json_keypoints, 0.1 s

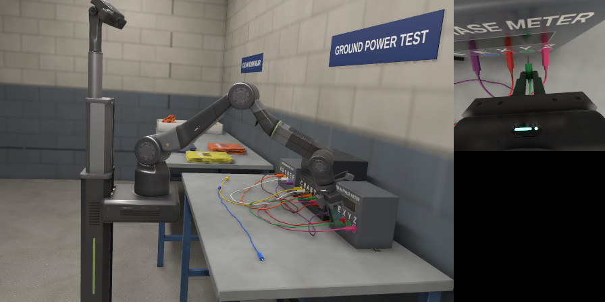R 708 -347 918, 35 1 -94, 3 -100 0, 14. Base. Camera 84 -1546 1370, 18 97 -17, 98 -17 7
{"arm": {"points": [666.1, -347.8, 1030.5, 707.6, -330.2, 918.1, 708.5, -363.7, 918.1]}, "base": [0.0, 0.0, 0.000]}

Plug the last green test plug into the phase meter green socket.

{"arm": {"points": [669.5, -346.8, 1027.9, 711.5, -336.1, 915.6, 712.1, -356.0, 915.6]}}
